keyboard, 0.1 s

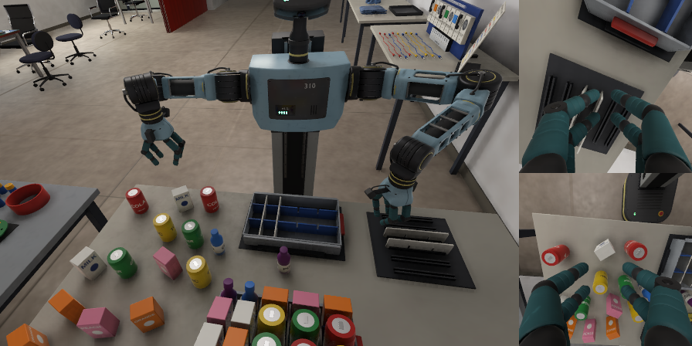R -312 472 635, 0 100 0, 100 0 -9, 45, tips 19 -30 131, 19 31 131, -19 31 131, -19 -31 131. L 325 604 483, -1 100 0, -21 0 98, 14, tips 18 15 131, 19 -15 131, -19 -15 131, -19 15 131. Base. Camera 703, -4 66 75, 100 6 0

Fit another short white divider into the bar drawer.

L> d21 s4 e4 x1
